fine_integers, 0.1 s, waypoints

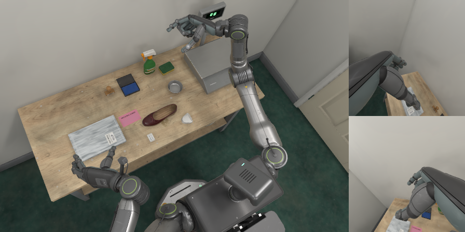R 691 -68 708, -2 86 -51, 99 8 10, 62, tips 18 1 148, 18 110 149, 7 52 89, -12 48 79, -25 46 71. L 424 414 606, 78 -19 -60, -20 -98 4, 114, tips 18 13 147, 25 -124 148, 5 -124 149, -15 -125 145, -33 -123 122. Camera 109 370 1584, 30 -27 -91, -48 -87 10
69122,-6778,70798,-14915,-17131,-9524,6218,1827,96,14822,1801,11036,14947,701,5152,8854,-1181,4751,7914,-2513,4646,7093,42367,41399,60557,26879,-2488,13374,11420,1791,1258,14702,2509,-12407,14843,472,-12448,14911,-1494,-12521,14468,-3337,-12299,12237

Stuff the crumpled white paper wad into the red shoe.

65745,-8955,58469,-13730,-22633,-8777,6115,1727,96,14822,1801,10936,14947,701,5157,8863,-1181,4751,7814,-2521,4653,7134,42329,41406,60580,26881,-2491,13407,11420,1789,1258,14702,2509,-12407,14843,472,-12447,14911,-1494,-12520,14468,-3337,-12299,12237
